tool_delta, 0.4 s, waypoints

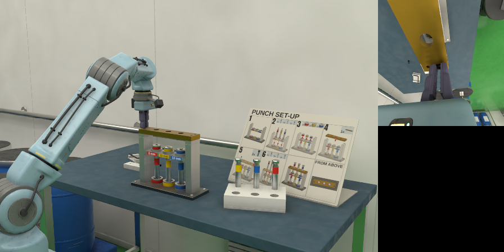R -166 271 1487, 0 100 0, -57 0 -82, 7. Base. Camera 497, 0 18 98, 100 0 0

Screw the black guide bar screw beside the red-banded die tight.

R497499501500501596493 B499500500
